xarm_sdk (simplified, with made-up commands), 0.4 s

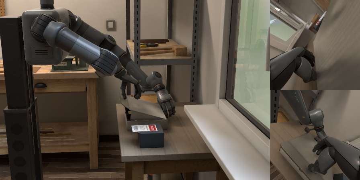R 441 104 145, 0 -1 -100, 96 28 0, 43, tips 17 17 124, 26 76 125, 6 76 125, -15 76 121. L 641 121 36, 28 -12 -95, -21 96 -18, 27, tips 17 -25 124, 25 -68 125, 6 -69 125, -15 -69 121. Base. Camera 446 -1736 699, 1 96 -27, 100 -1 0
right.set_servo_cartesian([441.1, 103.5, 144.9, -179.8, 0.3, 106.4])
right.set_gripper_position(377)
right.move_thumb(16.8, 17.2, 124.0)
right.move_index(26.2, 76.1, 124.8)
right.move_middle(5.6, 76.4, 124.7)
right.move_ring(-15.2, 76.0, 121.1)
left.set_servo_cartesian([640.7, 120.7, 35.6, -169.3, 14.4, -165.0])
left.set_gripper_position(242)
left.move_thumb(17.0, -24.7, 123.8)
left.move_index(25.4, -68.3, 125.0)
left.move_middle(5.6, -68.8, 124.9)
left.move_ring(-14.5, -68.7, 121.1)
base.move(0.0, 0.0, 0.0)

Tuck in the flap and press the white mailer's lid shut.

right.set_servo_cartesian([425.8, 102.1, 102.2, -179.8, 0.3, 106.4])
right.set_gripper_position(381)
right.move_thumb(16.3, 17.3, 123.7)
right.move_index(26.5, 76.3, 124.8)
right.move_ring(-15.6, 75.8, 121.1)
left.set_servo_cartesian([640.4, 120.5, 35.5, -169.3, 14.4, -165.0])
left.set_gripper_position(239)
left.move_thumb(16.9, -24.7, 123.9)
left.move_index(25.4, -67.9, 125.1)
left.move_ring(-14.7, -68.8, 121.1)
base.move(0.1, 0.0, 0.0)
